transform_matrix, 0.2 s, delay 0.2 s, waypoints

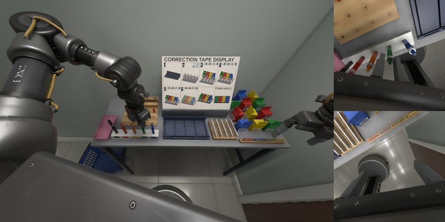R 445 -385 210, 0 0 -100, 0 -100 0, 110. L 396 231 124, 0 0 -100, -35 -94 0, 21. Camera 125 21 596, 63 18 -76, 27 -96 0
right matrix: 1.000 -0.001 0.000 0.445 -0.001 -1.000 0.000 -0.385 0.000 0.000 -1.000 0.210; gripper: 0.110
left matrix: 0.937 -0.350 0.002 0.396 -0.350 -0.937 -0.001 0.231 0.002 0.001 -1.000 0.124; gripper: 0.021

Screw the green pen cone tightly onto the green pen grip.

left matrix: 0.934 -0.358 0.002 0.396 -0.358 -0.934 -0.001 0.230 0.002 0.001 -1.000 0.125; gripper: 0.000
